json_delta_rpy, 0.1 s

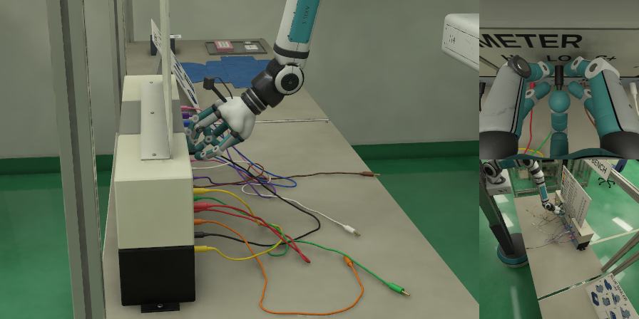R 642 -254 177, 76 0 -64, -52 -60 -62, 29, tips 0 -24 147, 23 -8 147, 12 18 147, 13 -17 93, -20 -6 147. Base. Camera 728 1259 716, -11 -93 -35, -99 12 0

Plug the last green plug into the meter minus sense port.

{"arm": {"position": {"x": -1.4, "y": -0.3, "z": 1.6}}}
